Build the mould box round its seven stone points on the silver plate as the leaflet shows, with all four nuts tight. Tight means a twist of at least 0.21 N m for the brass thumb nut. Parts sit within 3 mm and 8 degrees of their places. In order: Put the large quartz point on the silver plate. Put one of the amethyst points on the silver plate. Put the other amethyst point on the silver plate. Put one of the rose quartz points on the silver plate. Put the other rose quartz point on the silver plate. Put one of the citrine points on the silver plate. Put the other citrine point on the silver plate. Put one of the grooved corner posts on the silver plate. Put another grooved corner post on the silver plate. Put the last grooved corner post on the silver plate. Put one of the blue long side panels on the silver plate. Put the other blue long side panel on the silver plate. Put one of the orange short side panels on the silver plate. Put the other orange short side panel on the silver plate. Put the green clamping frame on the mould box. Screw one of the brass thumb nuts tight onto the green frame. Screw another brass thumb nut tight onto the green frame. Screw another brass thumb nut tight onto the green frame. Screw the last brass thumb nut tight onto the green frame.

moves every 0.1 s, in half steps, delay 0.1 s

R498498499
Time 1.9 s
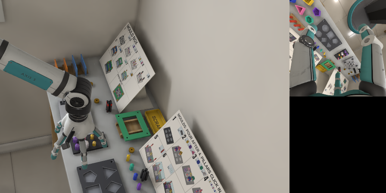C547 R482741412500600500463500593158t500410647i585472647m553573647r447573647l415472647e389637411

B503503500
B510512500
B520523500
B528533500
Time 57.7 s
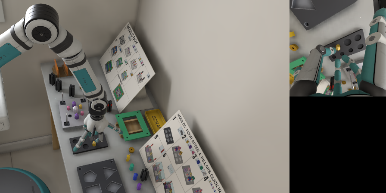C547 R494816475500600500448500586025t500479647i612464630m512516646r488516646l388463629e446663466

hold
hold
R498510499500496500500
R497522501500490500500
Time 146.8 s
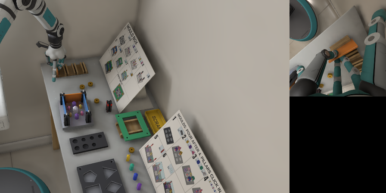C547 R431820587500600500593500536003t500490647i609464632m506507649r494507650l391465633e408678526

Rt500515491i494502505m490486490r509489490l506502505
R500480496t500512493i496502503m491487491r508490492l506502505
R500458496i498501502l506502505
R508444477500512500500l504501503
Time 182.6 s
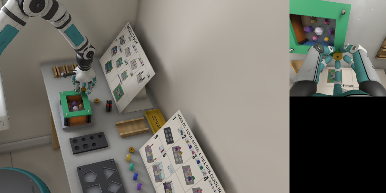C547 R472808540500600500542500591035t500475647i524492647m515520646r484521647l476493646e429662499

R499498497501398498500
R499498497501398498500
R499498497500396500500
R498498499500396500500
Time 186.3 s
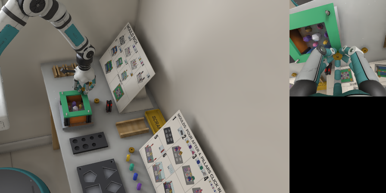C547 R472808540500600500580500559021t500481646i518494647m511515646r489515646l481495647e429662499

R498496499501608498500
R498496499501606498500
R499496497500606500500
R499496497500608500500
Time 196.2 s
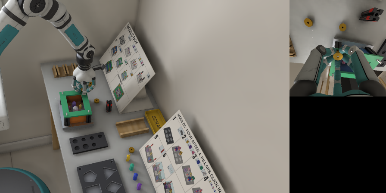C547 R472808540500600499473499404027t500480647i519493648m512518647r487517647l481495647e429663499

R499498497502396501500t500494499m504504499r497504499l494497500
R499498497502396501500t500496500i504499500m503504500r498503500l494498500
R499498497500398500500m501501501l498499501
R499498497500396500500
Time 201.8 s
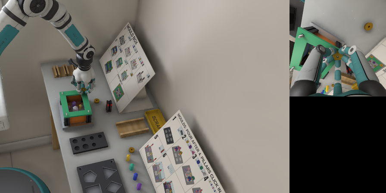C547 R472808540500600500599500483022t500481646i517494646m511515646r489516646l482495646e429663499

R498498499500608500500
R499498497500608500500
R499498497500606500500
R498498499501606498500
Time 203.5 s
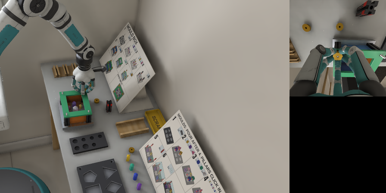C547 R472808540500600500445500417023t500480646i518494647m511515647r489516646l482495646e429663499

R498498499502444501500t500499500m501500500r500501500l499500500
R499498497500414500500t500499500i500499500m501500500r499501500
R499498497500398500500t500497500i502498500m503501500r498502500l497499500
R499498497500396500500i503498499m503502499r498503500l496499499
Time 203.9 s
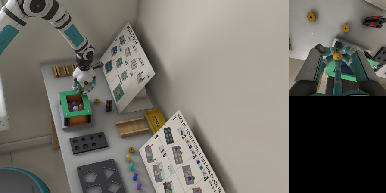C547 R472808540500600500492500400027t500479646i520494647m512518647r488517646l480494647e429663499

R499498497500396500500i503498499m502502499
R499498497500396500500t500499500i503499500m502502500l497499500
R499498497500396500500t500499500r499501500
R499498497500398500500
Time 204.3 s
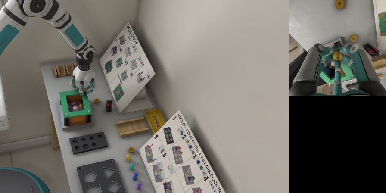C547 R472808540500600500557500418032t500476646i523492646m514520646r486520646l477493646e429663499

R499498497500398500500t500499500
R499498497500396500500
R499498497502396501500
R499498497502396501500
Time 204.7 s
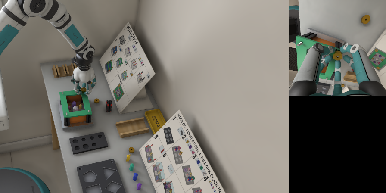C547 R472808540500600500598500482034t500475646i524492647m515520647r486520646l476493646e429663499

R499498497500396500500
R498498499500396500500
R498498499500398500500
R499498497500398500500
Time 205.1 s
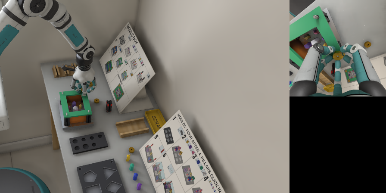C547 R472808540500600500577500564034t500475646i524492647m515520647r486520646l476493646e429663499

R499498497500396500500
R499498497500396500500
R499498497500396500500
R499498497500396500500
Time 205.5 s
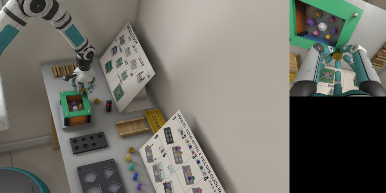C547 R472808540500600500510500600034t500475646i524492647m515520647r486520646l476493646e429663499

R499498497500396500500
R499498497500398500500
R498498499500398500500
R498498499500396500500
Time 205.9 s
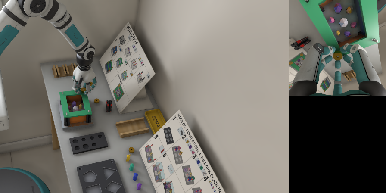C547 R473808540500600500445500583034t500475646i524492647m515520647r486520646l476493646e429663499

R497498496502396501500
R497498496502396501500
R499498497501398498500
R499498497501428498500
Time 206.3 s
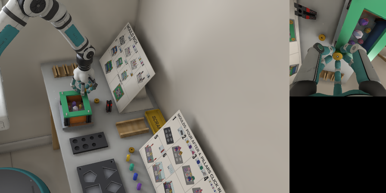C547 R472808540499600500401499510034t500475646i524492647m515520647r486520646l476493646e429663499

R499498497500470500500
R499498497500494500500
hold
Ri499501500m499499500
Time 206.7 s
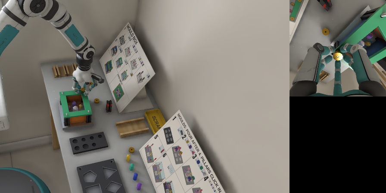C547 R472808540500600500401500487034t500475646i524492647m515520647r486520646l476493646e429663499

Rt500503500i496502500m497497500r502497500l503501500
Rt500504501i495502500m497496500l504501501
R501496498500502500500i495502500m497496500r502496501
R501496498500504500500t500504500i495502500m497495500r503496500l505501500
R499498497500518500500t500506500i499500500m497495500r503496500l506502500
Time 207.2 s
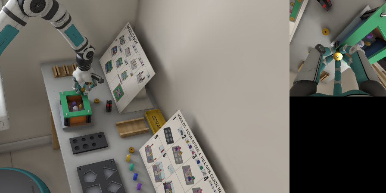C547 R472808540500600500401500488027t500478647i520493647m512517647r487518647l479493647e429663499

R498498499500536500500m499499499l506502499
R498498499500560500500t500502499i495502498m497497498r502497498l503501498
R499500497500586500500t500507495i486505493m491490493r506490494l511503493
R497500496500600500500t500512492i478508488m486483488r510484489l518504489
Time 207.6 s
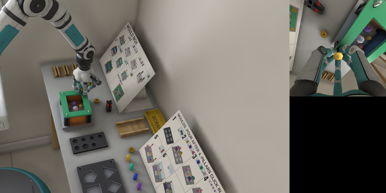C547 R473808540500600500401500515024t500481648i520493648m513516648r489516647l482495648e429663499

R497498496501604498500t500515491i477509486m484481486r513482487l521505487
R499498497501604498500m485482486l521505487
R498498499500604500500m486483487r514484488
R498496499500604500500
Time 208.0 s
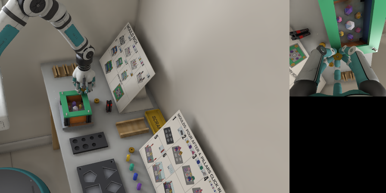C547 R472808540500600500439500579021t500482646i518494647m511514647r488514646l482495646e429663499

R499496497500604500500
R499496497500604500500
R499496497500604500500
R499496497501604498500l522504487
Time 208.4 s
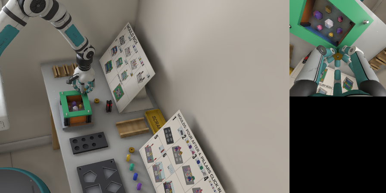C547 R472808540500600500513501599021t500482646i518494647m511514647r488514646l482495646e429663499

R499496497501604498500
R498496499500604500500
R498496499500604500500
R499496497500604500500
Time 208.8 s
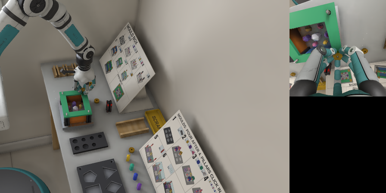C547 R472809540500600500585500553021t500482646i518494647m511514647r488514646l482495646e429663499

R499496497500604500500
R499496497500604500500
R499496497501606498500m485483487r514485488l522503487
R498496499501606498500
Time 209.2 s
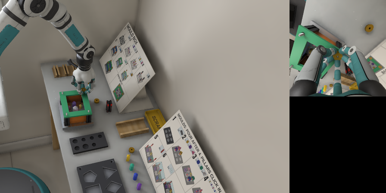C547 R472809540500600499599500488021t500482646i518494647m511514647r489514646l482495646e429663499

R498496499500604500500
R498496499500604500500
R498496499500604500500m483484486l522501487
R498496499500604500500l523499487
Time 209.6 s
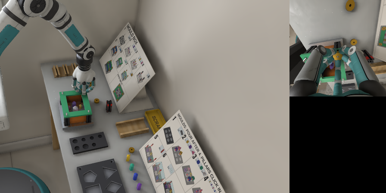C547 R472809540500600499553500415021t500482646i518493647m513513647r491516646l482497646e429663499

R499496497500604500500i479511486m481486486r510483488l523497487
R501496498501596498500m479487486r508482489
R499496497501582498500i481514486m477488486r506480489l521499488
R499496497500574500500
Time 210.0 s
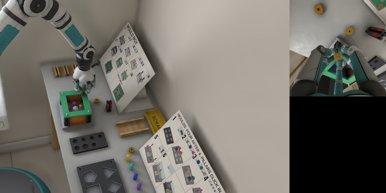C547 R472809540500600500491500400022t500482646i516491646m516511647r494518646l484494646e429663499

R497496496500570500500i485517488m475491486r503477488
R497496496500550500500i486518489m473493486r501475488l523497488
R496496495500524500500t501512493i487519489m472494486r499474488l524495487
Rt501512493i488520489l524494487
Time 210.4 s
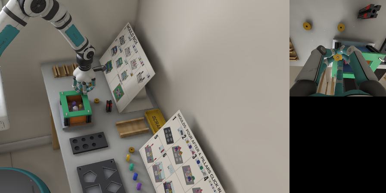C547 R473809540500600500447500415021t500483645i513490645m516509646r496519646l482497646e429663499

Rt501512493r498473487l525493487
R499498497500500500500t501512493i489520489r497472487l525493487
hold
hold
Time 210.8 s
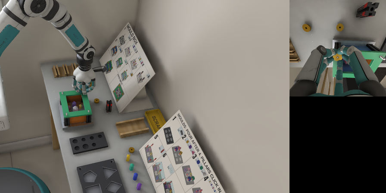C547 R473809540500600500446500416020t500483645i514492645m515510646r494519646l481495646e429663499

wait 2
Rt501506497i493506495m487495494r501486494l513500494
Rt500499500i500499500m500499500r500499500l500501500
Rm500501500r499500500l499500500
R496498498i501501500m500501500r499500500
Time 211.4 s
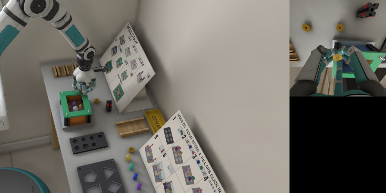C547 R473809540500600500446500416023t500482646i515492646m516510646r494520647l480495647e429663499

Rt500499500i501501500m499502500r498500500l500499500
Rl499499500
Rt500495500i505500500m501506500r495502500l496498500
Rt500493500i510500499m502510499r492503499l494497499
Ri512500500m502511499r492502500l495498500
